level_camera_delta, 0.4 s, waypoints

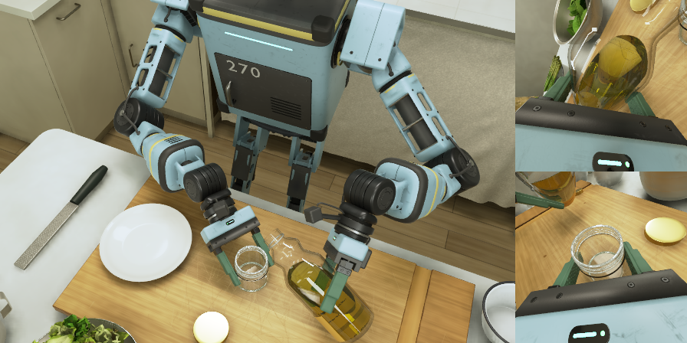R -2 888 488, 49 44 -75, -84 0 -55, 71. L 127 817 396, -39 62 -68, -3 73 68, 84. Camera 1910, 1 76 65, 100 -1 0

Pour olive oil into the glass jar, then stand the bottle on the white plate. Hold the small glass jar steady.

R500500501500500500490 L489507505488503477490
